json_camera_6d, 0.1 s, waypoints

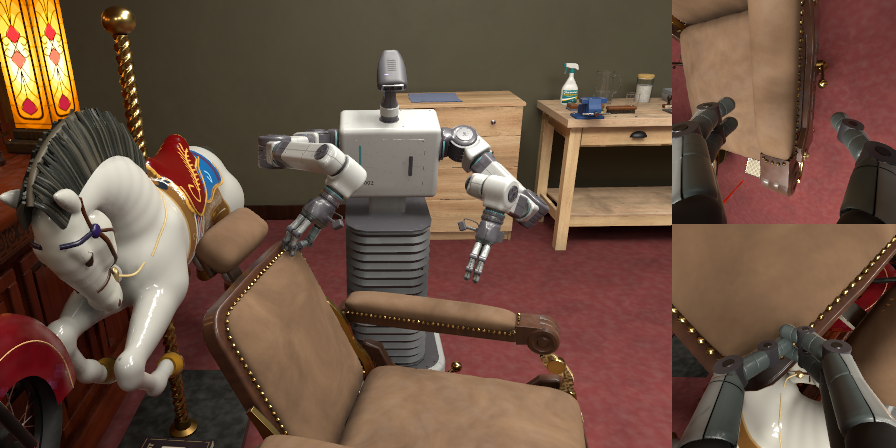R -111 63 1457, -60 80 -4, -44 -37 -82, 0, tips 0 0 141, 12 3 146, -12 4 146. L 372 136 1563, -29 96 6, 33 4 94, 101, tips 0 60 146, 12 -59 147, -12 -59 147. Camera 1648, -3 -93 -38
{"right": {"position": [-0.111, 0.063, 1.457], "rotation": [0.668, 0.471, -0.576, -0.440, -0.374, -0.816], "gripper": 0.000, "thumb": [0.000, 0.000, 0.141], "index": [0.012, 0.003, 0.146], "middle": [-0.012, 0.004, 0.146]}, "left": {"position": [0.372, 0.136, 1.563], "rotation": [-0.900, -0.294, 0.322, 0.326, 0.036, 0.945], "gripper": 0.101, "thumb": [0.000, 0.060, 0.146], "index": [0.012, -0.059, 0.147], "middle": [-0.012, -0.059, 0.147]}}

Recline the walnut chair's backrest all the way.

{"right": {"position": [-0.145, 0.081, 1.473], "rotation": [0.645, 0.498, -0.580, -0.451, -0.364, -0.815], "gripper": 0.000, "thumb": [0.000, -0.003, 0.143], "index": [0.012, -0.002, 0.145], "middle": [-0.012, -0.001, 0.145]}, "left": {"position": [0.371, 0.136, 1.563], "rotation": [-0.898, -0.289, 0.331, 0.334, 0.041, 0.942], "gripper": 0.101, "thumb": [0.000, 0.060, 0.146], "index": [0.012, -0.059, 0.147], "middle": [-0.012, -0.060, 0.147]}}
